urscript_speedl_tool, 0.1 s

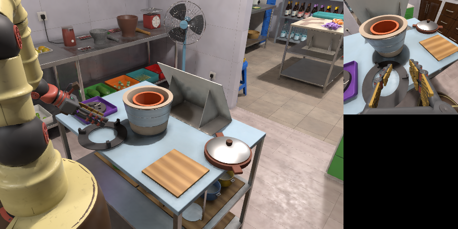R -301 608 967, 70 65 31, 39 2 -92, 54. Base. Camera 1569, 1 52 85, 100 -1 0

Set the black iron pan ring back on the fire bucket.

speedl(in_tool([-0.216, 0.045, 0.008, 0.05, 0.25, -0.18]), a=5)
rq_move(150)
set_base([0.000, 0.000, 0.00])
